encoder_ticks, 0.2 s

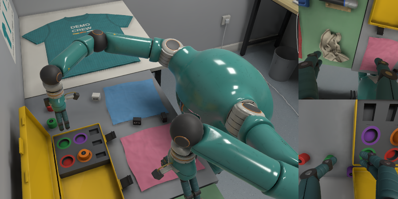R joints 123 63 -76 78 -83 93 137, 626 -208 871, 6 0 -100, 7 100 0, 56, tips 0 -37 145, 12 36 147, -12 36 147. L joints 147 98 -80 112 -60 109 -39, 415 312 1012, 0 0 -100, 0 -100 0, 126, tips 0 75 145, 12 -74 147, -12 -74 147. Torso joints 311. Base. Camera 657 591 1689, -34 -63 -70, -88 48 0
3452,2759,1179,2935,1103,3105,3610,56,0,-37,145,12,36,147,-12,36,147,3717,3158,1133,3324,1362,3289,1602,126,0,75,145,12,-74,147,-12,-74,147,311,0,0,2048

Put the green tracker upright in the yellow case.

3441,2783,1181,2897,1097,3105,3546,56,0,-37,145,12,36,147,-12,36,147,3717,3158,1133,3324,1362,3289,1602,126,0,75,145,12,-74,147,-12,-74,147,311,0,0,2048
